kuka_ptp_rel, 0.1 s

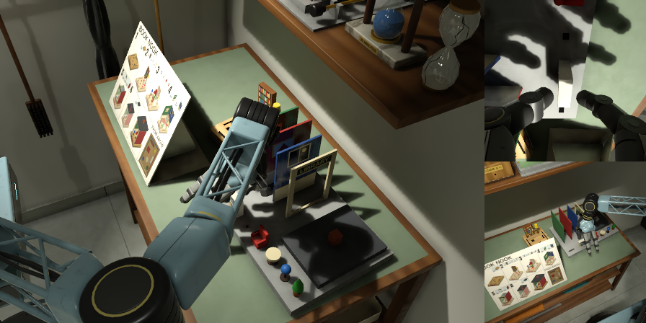R joints 58 79 88 109 -69 78 -138, 662 -6 94, -8 20 -98, -99 -13 5, 29, tips 0 -28 175, 30 124 157, 0 25 178, -30 125 157. Torso joints 466. Base. Camera 374 -699 973, 28 64 -71, 92 -40 0

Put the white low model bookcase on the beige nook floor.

PTP_REL {A1 -0.02, A2 0.11, A3 -0.30, A4 0.11, A5 -0.23, A6 -0.27, A7 0.05}
GRIP(22.0)
SET_thumb({thumb_x 0.0, thumb_y 1.0, thumb_z 0.0})
SET_middle({middle_x 0.0, middle_y -1.1, middle_z 0.0})
